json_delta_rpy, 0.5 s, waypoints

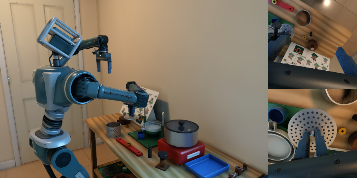R 464 -163 151, 0 1 -100, -15 99 1, 13. L 352 -15 462, 0 0 -100, 0 100 0, 110. Base. Camera -492 -1146 640, 69 69 -22, 70 -71 -2

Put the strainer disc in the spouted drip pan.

{"right": {"position": {"x": 69.4, "y": -129.5, "z": -9.3}, "rotation": {"roll": -0.6, "pitch": 0.0, "yaw": -7.6}, "grip": 0.00}, "left": {"position": {"x": -0.1, "y": -0.1, "z": 0.1}}, "base": {"forward": -0.1, "left": 0.1, "turn_left": 0.0}}
